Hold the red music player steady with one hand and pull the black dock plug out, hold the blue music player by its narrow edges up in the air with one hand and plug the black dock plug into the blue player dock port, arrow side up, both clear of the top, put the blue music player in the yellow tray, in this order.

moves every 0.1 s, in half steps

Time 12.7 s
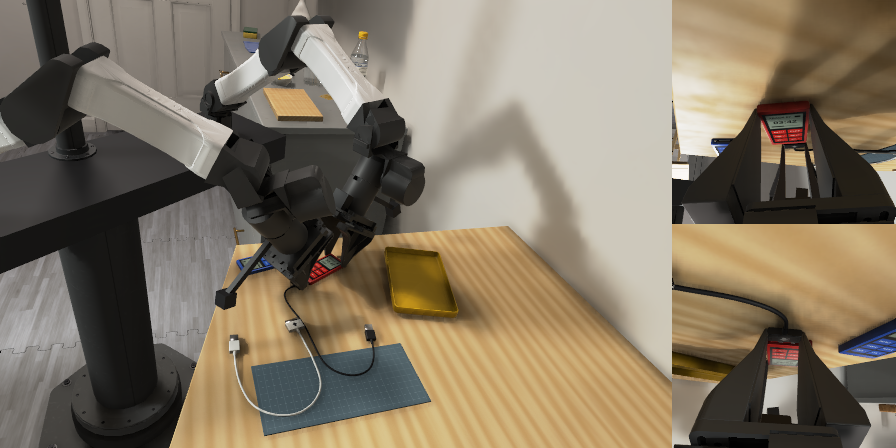C534 R500632399544579542429503570025 L516633418461583460573502432039

R432538458484510534500 L532526546
R438540466484508532500 L528526542524498484500
R440538470
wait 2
R448532474490508526500 L522520532518498488500
R450526476490508524500 L514514522512498492500
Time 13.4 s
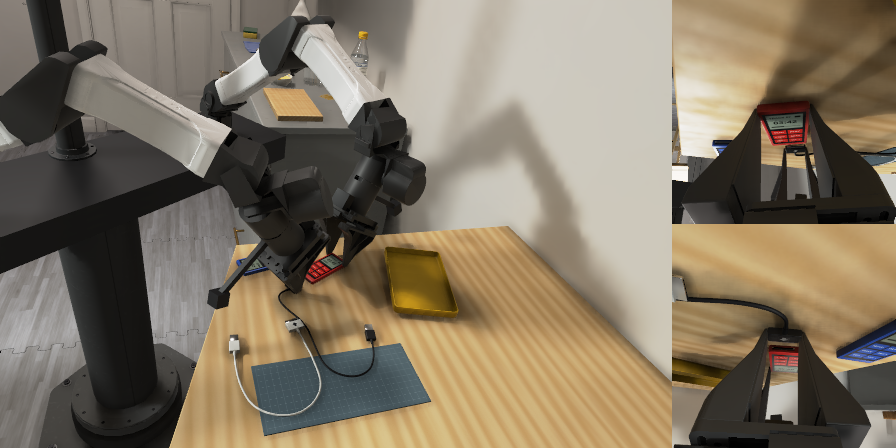C534 R498632396542582539430502571025 L517633418462584461574502432039

R456516478490506522500 L508508512506500496500
R462502482492506520500 L502504504502500498500
R474484488496504514500 L500500504500496500500
R492466494500502504500 L500498506502490500500
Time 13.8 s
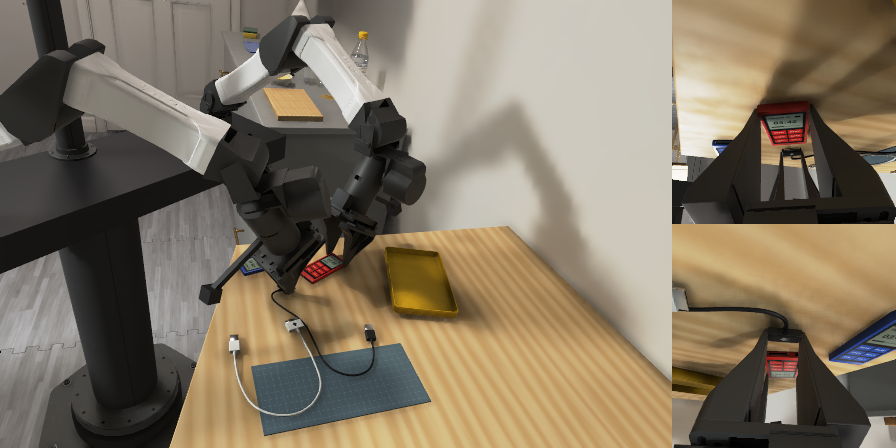C534 R495631395538584537431500572025 L516632418461583459574502433039

R508456494502500494500 L498496506502482500500
R518450490504498490500 L494494506502474500500
R522454478508498488500 L492492506502466500500
R524460464510496484500 L492494506500462500500
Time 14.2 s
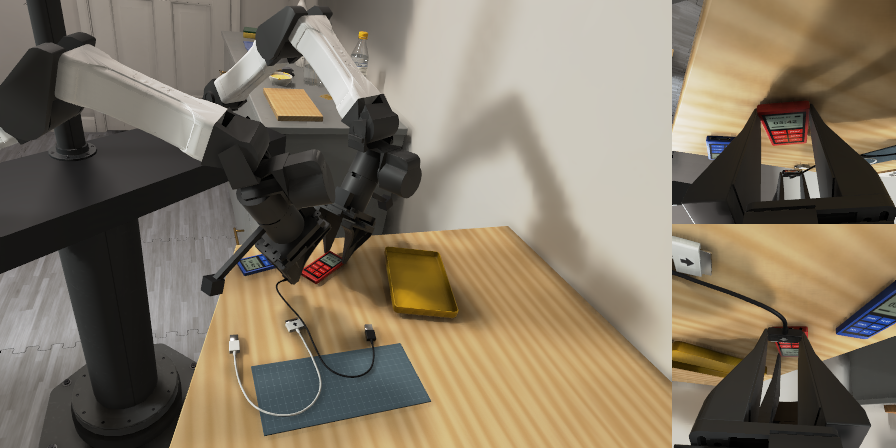C534 R497624394542582539430501572025 L515632418466583455581502442039

R522472448514496484500 L490496504500460500500
R524476438514496482500 L488496502500460498500
R522480432514498482500 L486496500502460498500
R518486434512498484500 L486496500500460500500
